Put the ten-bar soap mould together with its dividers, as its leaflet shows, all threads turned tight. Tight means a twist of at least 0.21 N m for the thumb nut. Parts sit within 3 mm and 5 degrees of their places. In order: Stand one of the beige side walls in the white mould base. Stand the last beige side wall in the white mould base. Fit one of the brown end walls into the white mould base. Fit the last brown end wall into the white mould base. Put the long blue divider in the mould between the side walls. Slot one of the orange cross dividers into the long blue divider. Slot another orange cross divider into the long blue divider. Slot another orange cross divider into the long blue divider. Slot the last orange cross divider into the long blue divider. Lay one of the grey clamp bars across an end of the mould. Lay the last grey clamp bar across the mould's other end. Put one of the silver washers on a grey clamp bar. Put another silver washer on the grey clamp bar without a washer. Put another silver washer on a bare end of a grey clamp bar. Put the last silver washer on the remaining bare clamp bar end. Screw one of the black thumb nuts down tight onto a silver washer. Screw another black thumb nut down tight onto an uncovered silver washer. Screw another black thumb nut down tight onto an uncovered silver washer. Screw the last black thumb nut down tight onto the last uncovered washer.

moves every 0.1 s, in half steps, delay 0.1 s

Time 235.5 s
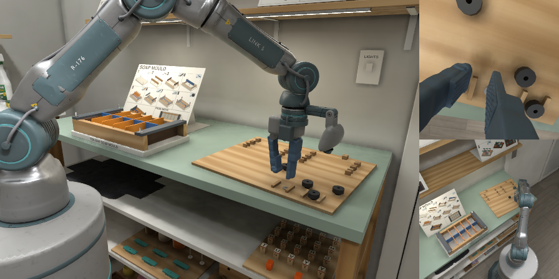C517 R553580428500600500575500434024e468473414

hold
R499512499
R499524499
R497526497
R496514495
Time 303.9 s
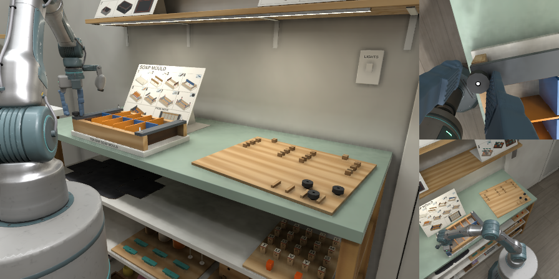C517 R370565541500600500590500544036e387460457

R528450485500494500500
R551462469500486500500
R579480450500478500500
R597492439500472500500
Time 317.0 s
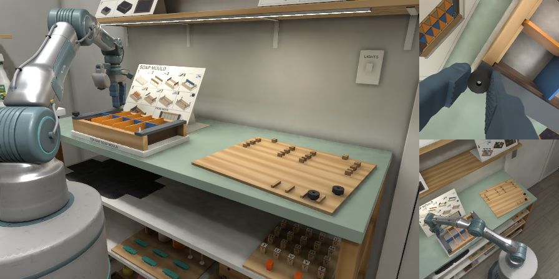C517 R396565580500600500449500414025e397486485

R494500505503616500500
R496500507503616500500
R498500508500616500500
R499500508500616500500
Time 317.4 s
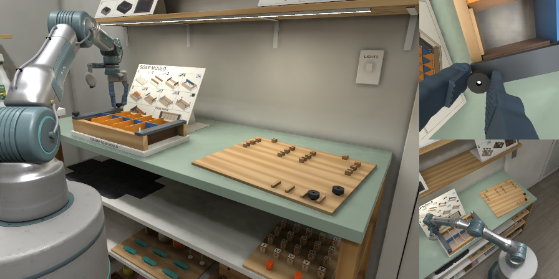C517 R394565581500600501405500469025e396487486

R503500508502616500500
R505500508502616500500
R508500506502618499500
R510500506502618499500
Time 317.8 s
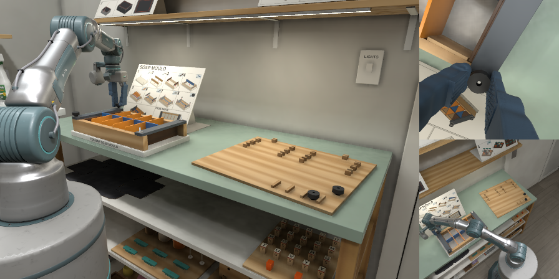C517 R395565584500600500418500557025e397491489

R511500504500616500500
R512500501500616500500
R514500498501616498500
R513500497500616498500
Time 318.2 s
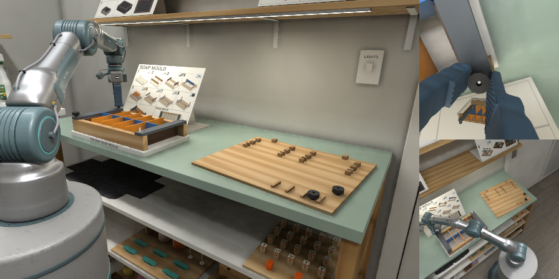C517 R396565585500600500476500597025e398493490

R514500492500616500500
R513500492500616500500
R511500489499616498500
R510500486499612498500
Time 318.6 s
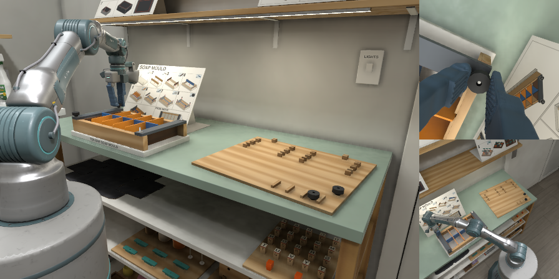C517 R399565585500600500563500577025e399492489

R507500487500596500500
R505500489500572500500
R503500493498540499500
hold
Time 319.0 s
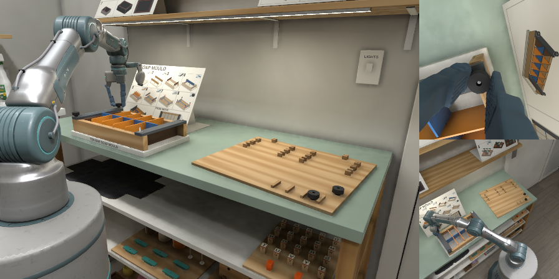C517 R400565583500600500596500527025e399490488

R501500496500502500500
hold
hold
R501500496500498500513
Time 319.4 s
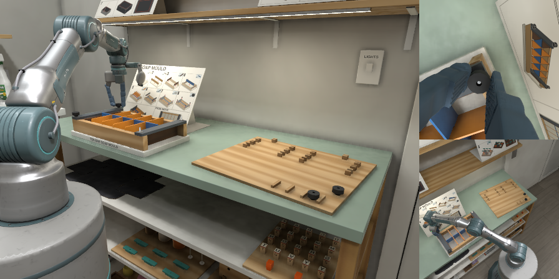C517 R400565583500600500597500524025e399490488

hold
hold
hold
R500494498500496500500
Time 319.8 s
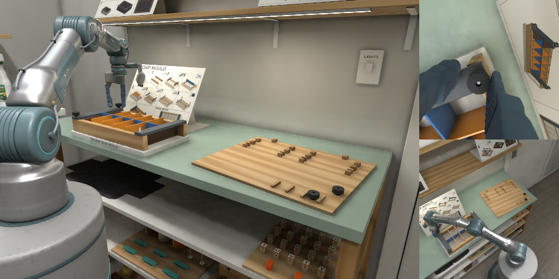C517 R400566583500600500597500524038e399490488

R502494500500474500500
R503494505502446500500
R499494508502414501500
R496496509500396500500
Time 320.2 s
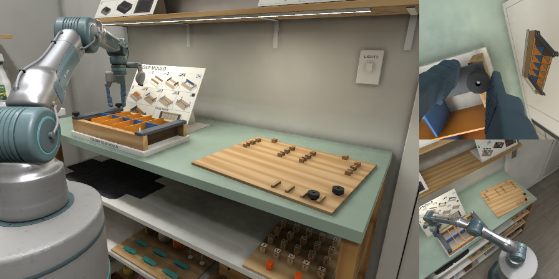C517 R401565584500600500591500541038e399491489

R490498508500386500500
R487500504500384500500
R486496500500384500500
R486496497500384500500
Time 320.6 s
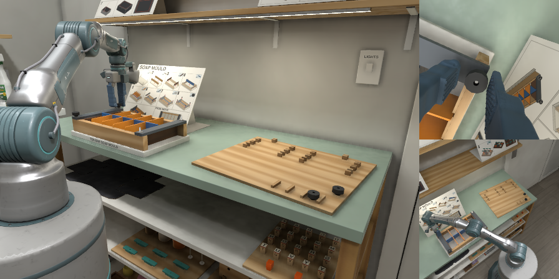C517 R398565586500600500526500596038e398494491

R485496496500384500500
R486498493502384500500
R486498488500384500500
R489496486499384502500
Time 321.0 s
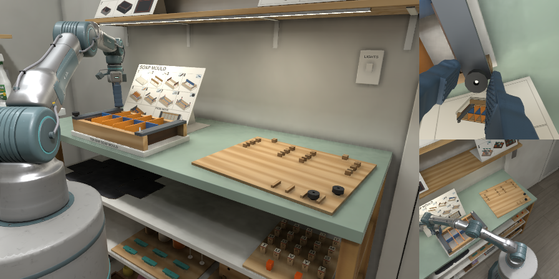C517 R395565586501600501447499585038e396492490

R492496484499386502500
R496498483500386500500
R498496480500384500500
R500496481500384500500
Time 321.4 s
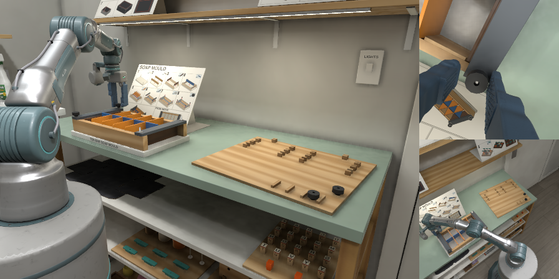C517 R393565583500600501402500520038e396489487

R504498482500384500500
R508496483500384500500
R509496484498384499500
R512496486500386500500
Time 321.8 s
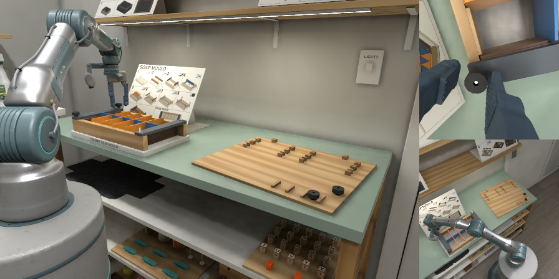C517 R394565580500600501419500441038e397485485

R513498488500386500500
R516496491500384500500
R515498495497384499500
R516498498500384500500
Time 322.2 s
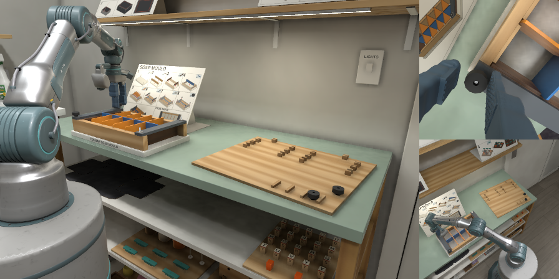C517 R396565578499600501477501403038e398484484

R516498502500384500500
R516496503500388500500
R511498504501406498500
R506498506501428498462
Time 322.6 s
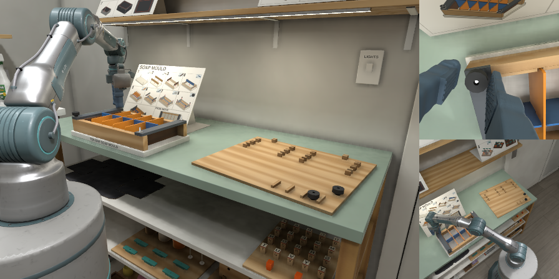C517 R400565579500600500562500422038e399486485

R501496501500460500500
R500496500500484500500
hold
hold
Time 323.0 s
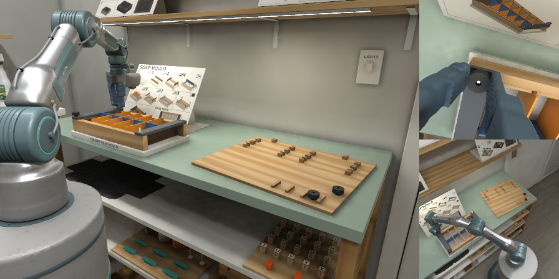C517 R400565580500600500580500440026e399487486

hold
R502496496501506502500
R501496494501526502500
R497496492500552500500
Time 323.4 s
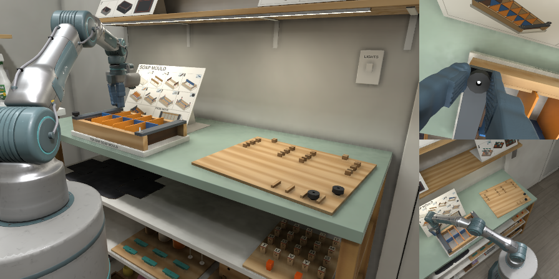C517 R400565580500600500576500435025e399487486

R495496491500582500500
R493496490500604500500
R488496492500614500500
R490496494500616500500
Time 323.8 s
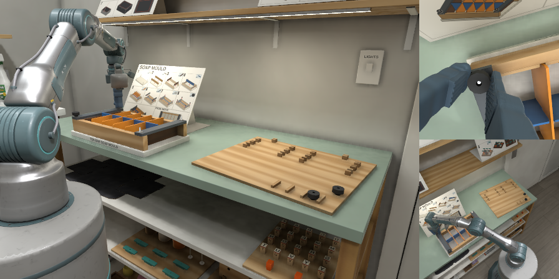C517 R398565579500600500529500404025e398486485

R488496498502616500500
R490496500502616500500
R490496502502616502500
R491496504501616502500
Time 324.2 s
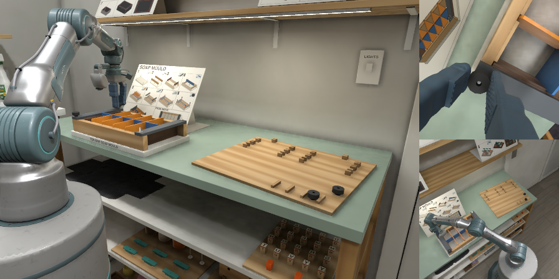C517 R395565580500600500441500419025e397486485

R494496505501618502500
R496496507501618501500
R498496508500616500500
R499496508500616500500
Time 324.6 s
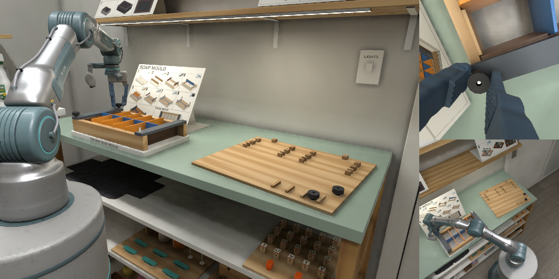C517 R394565582500600500401500489025e396488487

R503496508502616500500
R505496508502616500500
R508496506502616499500
R510496506502616499500
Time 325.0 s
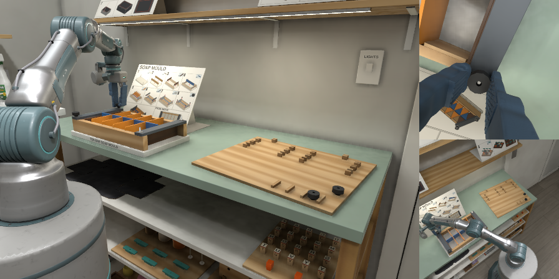C517 R395565584500600500418499557025e397491488

R511496504502616499500
R512496501501618498500
R514496498500618500500
R513496497500616500500
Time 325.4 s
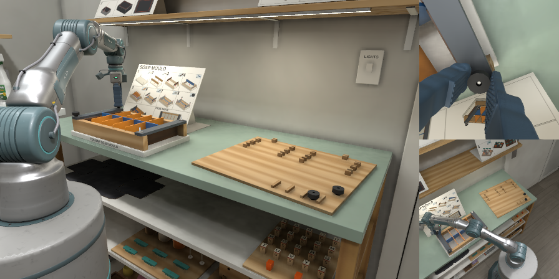C517 R397565585500600500497500600025e398493490

R514496494500616498500
R513496492500616498500
R511496489500616500500
R508496487500612500500
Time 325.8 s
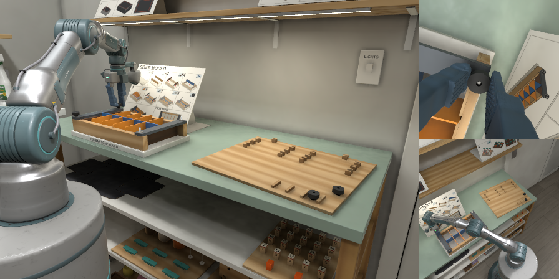C517 R400565584500600500571500570025e399492489

R507496487500596500500
R505496489500572500500
R503496493500540500500
hold
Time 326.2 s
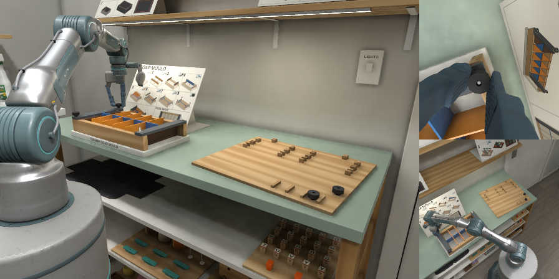C517 R400565583500600501597500525025e399490488

R501496496500502500500
hold
R501496496500500500513
hold
hold
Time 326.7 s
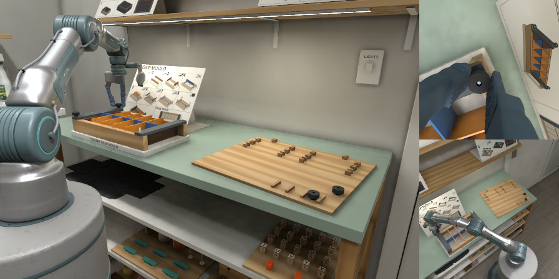C517 R400565583500600501597500524026e399490488

hold
R500498498500496500500
R502498500500476500500
R503498505500448500500
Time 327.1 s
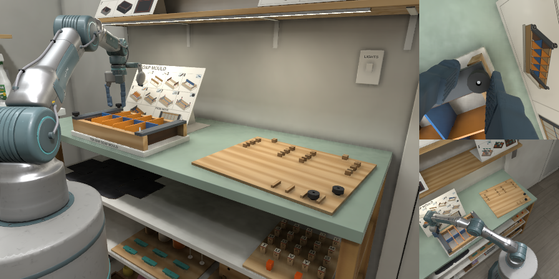C517 R400565583500600500595500530038e399490488

R500496508500418500500
R494496508500396500500
R488498507500386500500
R487498504500384500500
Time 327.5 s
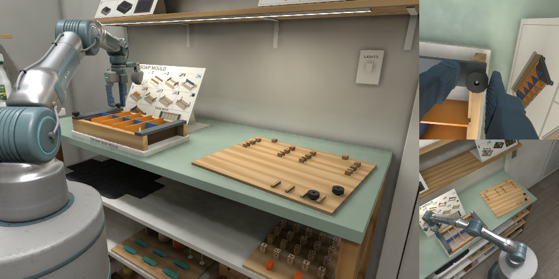C517 R399565585500600500556500583038e399494490

R487496502500384500500
R487496499500384500500
R487498494502384500500
R486498492502384502500
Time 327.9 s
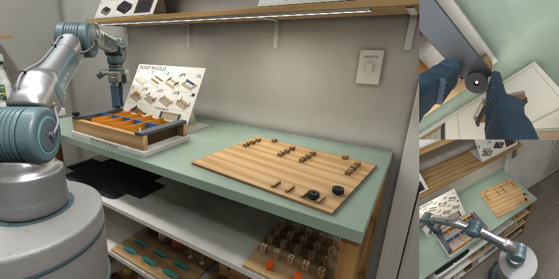C517 R396566586501600501477500597038e397494490

R486496489500384502500
R488496488500384500500
R492498484500384500500
R495496483500384500500
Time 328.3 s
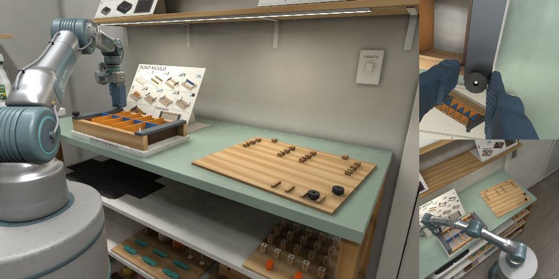C517 R394566584500600501413500549038e396491489

R499496482500384500500
R500496481500384500500
R504496479500384500500
R508496483500384500500
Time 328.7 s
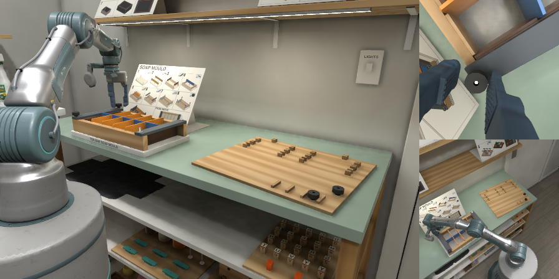C517 R394565581500600501405500470038e396487486

R509498484498384499500
R512498486498384499500
R513496488500384500500
R516496491500384500500
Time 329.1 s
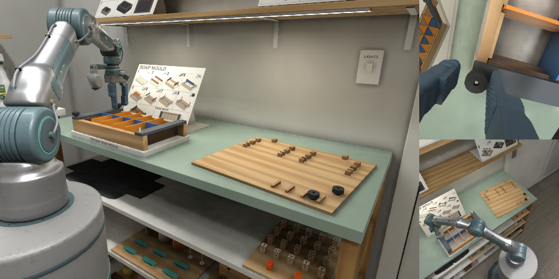C517 R395566579500600500448500414038e397485485

R517496494500384500500
R516498498500384500500
R516498500500384500500
R514498502500388498500
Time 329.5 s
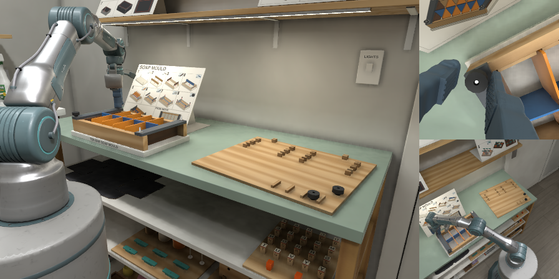C517 R399565579499600500538500407038e399485484

R510498506501406498500
R506496506500428500462
R503496503500460500500
R502496499500484500500
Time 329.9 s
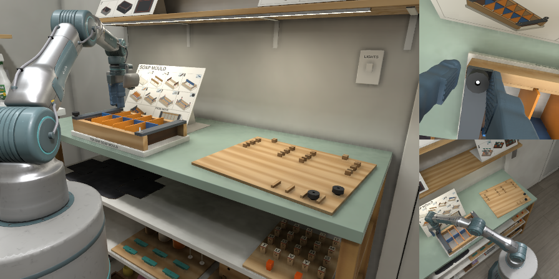C517 R400565580500600500579500439026e399487486

hold
R502496496500504500500
R499496496501526502500
R497496492503554500500
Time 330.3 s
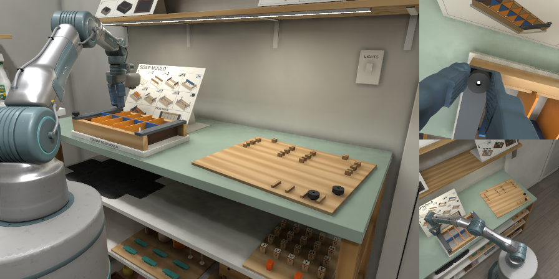C517 R400565580500600500576500435026e399487486

R493498492502584499500
R491496492500604500500
R488496492501614503500
R489496495501616503500
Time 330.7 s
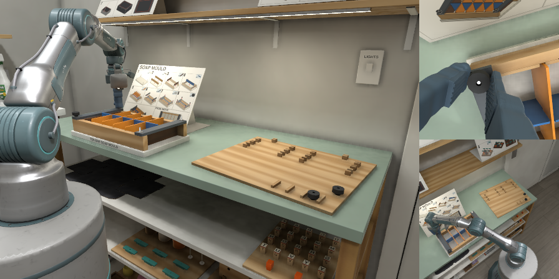C517 R398565579500600500518500402026e398485485

R488496498500616500500
R490496500500616500500
R490496502500616502500
R491496504503616501500
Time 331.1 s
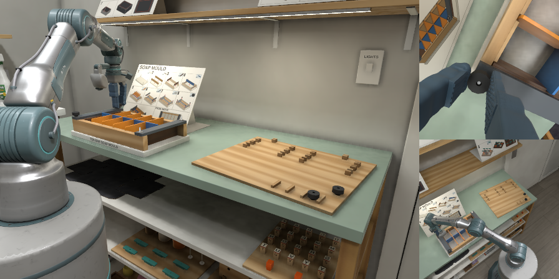C517 R395565580500600500441500420025e397486485

R494496505503616500500
R496496507501616501500
R498496508502616501500
R499496508502616501500
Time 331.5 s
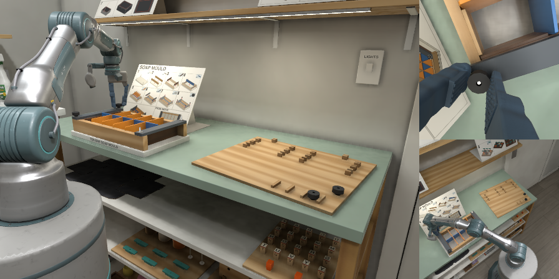C517 R394566582500600500402500479025e396487486

R503496508502616500500
R505496508502616500500
R508496506502618499500
R510496506500618500500
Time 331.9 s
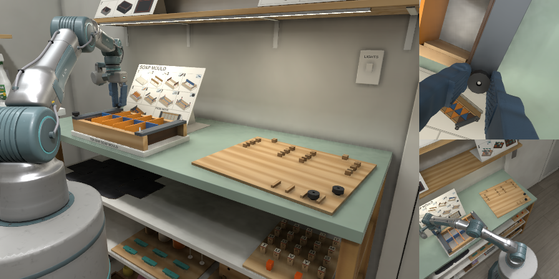C517 R395566584500600501424500565025e397491489

R511496504500616500500
R512496501501616498500
R513496500501616498500
R513496497500616498500
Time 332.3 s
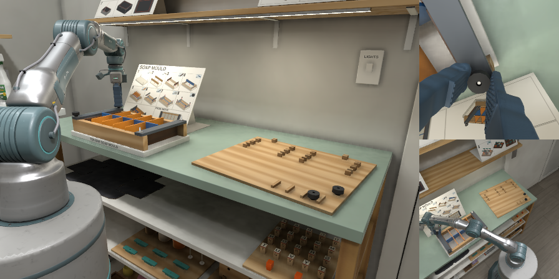C517 R397566585500600500497500600025e398493490

R514496494502616500500
R513496492502616500500
R511498489500616500500
R508498487499612498500
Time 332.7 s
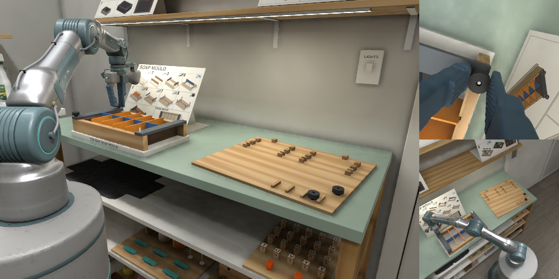C517 R400566584500600501571500571025e399492489

R507496487499596499500
R505498489498574499500
R503496493500542500500
hold
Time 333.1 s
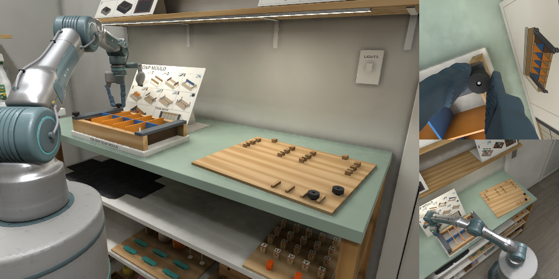C517 R400566583500600500597500525025e399490488

hold
hold
R501496496500500500513
hold
hold
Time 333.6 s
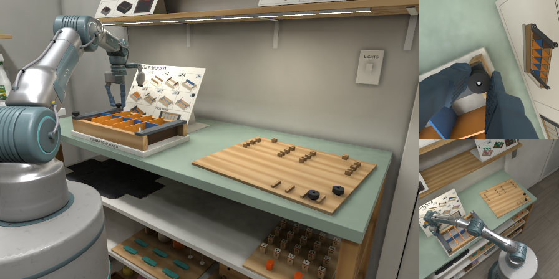C517 R400566583500600500597500524029e399490488

hold
R501498496
hold
R502498499500486500500
R503498503500462500500
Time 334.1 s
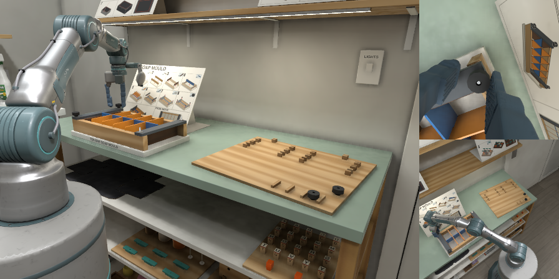C517 R400566583500600500597500524038e399490488

R502498507500432500500
R497496509500406500500
R491496509500390500500
R488498506500384500500
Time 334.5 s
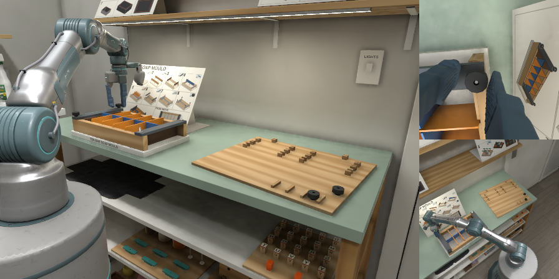C517 R400565585500600500572500570038e399493490

R487498503500384500500
R487496500500384500500
R486496496501384502500
R485498493500384502500
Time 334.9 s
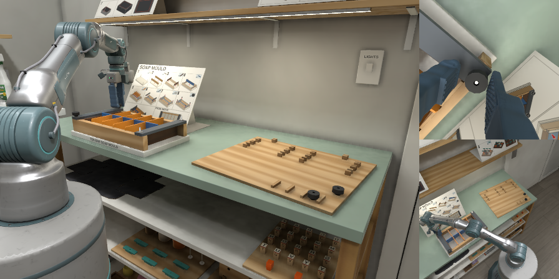C517 R398566586501600500508500600038e398494491

R487496490500384500500
R487496489500384500500
R489496487502384501500
R494498483500384500500
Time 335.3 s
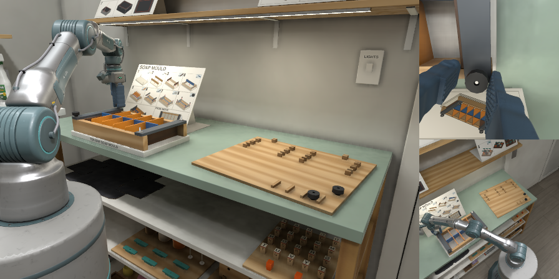C517 R394566585500600501425500566038e396492489

R496496481500384500500
R498496481500384500500
R502496481498384500500
R506498482498384500500
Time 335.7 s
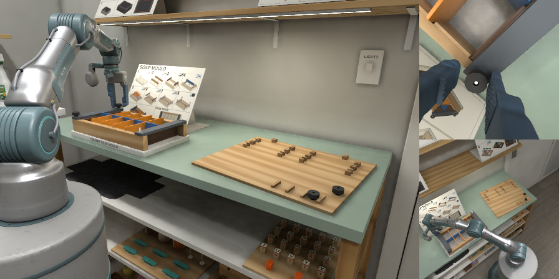C517 R393566582500600501401500490038e396487486

R509496484500384500500
R512498483500384500500
R512496486500384500500
R515496489500384500500
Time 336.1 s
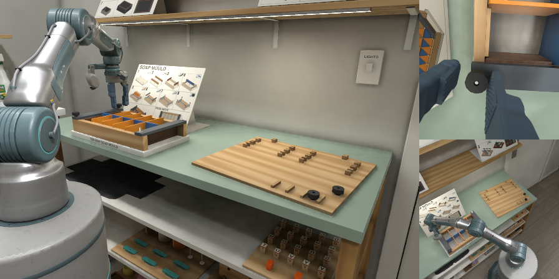C517 R395566579500600501440500420038e397485484

R516496492500384500500
R517498494500384500500
R516498500500384498500
R516498503500384498500
